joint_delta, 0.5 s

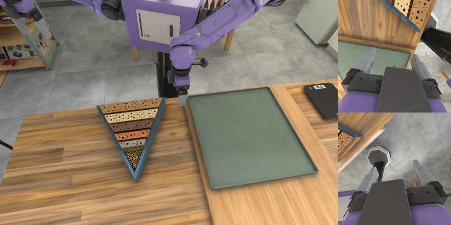R joints 162 77 51 105 2 -159 97, 387 -412 352, 0 0 -100, 0 -100 0, 94. L joints 159 36 32 126 -27 -73 7, 392 177 198, 0 -1 -100, -90 -44 0, 94. Torso joints 838. Base. Camera 875 287 787, -53 -17 -83, -30 95 0

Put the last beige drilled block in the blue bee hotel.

L502501495502501496499500 B500500500
